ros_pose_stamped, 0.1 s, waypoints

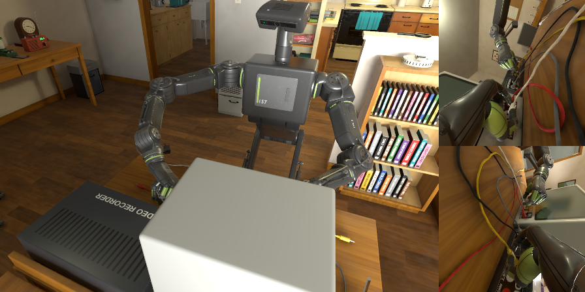R 672 -209 846, 60 -2 -80, 4 100 0, 2, tips 17 34 107, 18 56 108, 7 45 62, -10 43 56, -22 41 51. L 660 9 840, 61 -37 -70, 0 88 -47, 2, tips 18 -34 107, 18 -57 108, 7 -45 62, -10 -43 56, -22 -41 51. Base. Camera 1121 151 1453, -77 -30 -57, -36 93 0
right_pose: {position: {x: 0.6716, y: -0.2088, z: 0.8458}, orientation: {x: 0.021, y: 0.948, z: -0.005, w: 0.318}}
right_gripper: {position: 0.0023}
right_thumb: {thumb_x: 0.0171, thumb_y: 0.0335, thumb_z: 0.1069}
right_index: {index_x: 0.0184, index_y: 0.0563, index_z: 0.1085}
right_middle: {middle_x: 0.0066, middle_y: 0.0453, middle_z: 0.0623}
right_ring: {ring_x: -0.0100, ring_y: 0.0433, ring_z: 0.0559}
right_little: {little_x: -0.0217, little_y: 0.0414, little_z: 0.0509}
left_pose: {position: {x: 0.6598, y: 0.0086, z: 0.8403}, orientation: {x: -0.078, y: 0.919, z: -0.230, w: 0.310}}
left_gripper: {position: 0.0020}
left_thumb: {thumb_x: 0.0179, thumb_y: -0.0340, thumb_z: 0.1065}
left_index: {index_x: 0.0184, index_y: -0.0569, index_z: 0.1082}
left_middle: {middle_x: 0.0066, middle_y: -0.0451, middle_z: 0.0622}
left_ring: {ring_x: -0.0100, ring_y: -0.0428, ring_z: 0.0556}
left_little: {little_x: -0.0217, little_y: -0.0415, little_z: 0.0505}
base: {forward: 0.0000, left: 0.0000, turn_left: 0.000}

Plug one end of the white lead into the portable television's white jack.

right_pose: {position: {x: 0.6764, y: -0.2086, z: 0.8433}, orientation: {x: 0.028, y: 0.948, z: -0.007, w: 0.318}}
right_gripper: {position: 0.0005}
right_thumb: {thumb_x: 0.0172, thumb_y: 0.0394, thumb_z: 0.1031}
right_index: {index_x: 0.0194, index_y: 0.0499, index_z: 0.1047}
right_middle: {middle_x: 0.0066, middle_y: 0.0454, middle_z: 0.0622}
right_ring: {ring_x: -0.0102, ring_y: 0.0436, ring_z: 0.0556}
right_little: {little_x: -0.0213, little_y: 0.0414, little_z: 0.0510}
left_pose: {position: {x: 0.6651, y: 0.0046, z: 0.8413}, orientation: {x: -0.081, y: 0.913, z: -0.230, w: 0.326}}
left_gripper: {position: 0.0000}
left_thumb: {thumb_x: 0.0186, thumb_y: -0.0400, thumb_z: 0.1035}
left_index: {index_x: 0.0194, index_y: -0.0518, index_z: 0.1051}
left_middle: {middle_x: 0.0066, middle_y: -0.0451, middle_z: 0.0621}
left_ring: {ring_x: -0.0101, ring_y: -0.0431, ring_z: 0.0554}
left_little: {little_x: -0.0211, little_y: -0.0406, little_z: 0.0511}
